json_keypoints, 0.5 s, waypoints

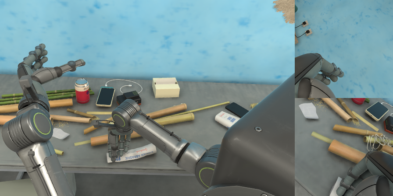R 670 -144 836, -17 25 -95, 80 -53 -29, 11, tips 18 42 148, 25 70 149, 5 70 149, -15 70 144, -33 73 130. L 703 3 1291, 24 -96 15, -97 -24 0, 114, tips 18 13 147, 25 -124 148, 5 -124 149, -15 -125 145, -33 -123 122. Camera 75 338 1641, 55 -61 -57, -71 -70 5
{"right": {"points": [690.6, -174.5, 949.9, 657.9, -135.9, 840.0, 682.3, -152.3, 831.3], "thumb": [18.0, 41.5, 148.3], "index": [25.0, 69.8, 149.1], "middle": [4.6, 70.0, 149.2], "ring": [-15.3, 70.4, 144.2], "little": [-33.0, 73.3, 130.1]}, "left": {"points": [674.1, 118.4, 1273.3, 637.9, -13.0, 1291.1, 768.1, 19.6, 1291.1], "thumb": [17.9, 12.6, 147.0], "index": [25.1, -124.1, 148.4], "middle": [4.7, -124.5, 149.1], "ring": [-14.9, -125.3, 144.7], "little": [-33.4, -123.0, 122.4]}}

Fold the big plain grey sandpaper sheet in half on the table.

{"right": {"points": [693.0, -177.1, 926.4, 663.6, -140.1, 815.1, 688.4, -156.8, 807.2], "thumb": [18.1, 41.2, 148.4], "index": [25.0, 70.0, 149.2], "ring": [-15.3, 70.5, 144.2], "little": [-33.0, 72.9, 130.1]}, "left": {"points": [673.6, 118.3, 1273.5, 637.3, -13.1, 1291.3, 767.5, 19.5, 1291.5]}}
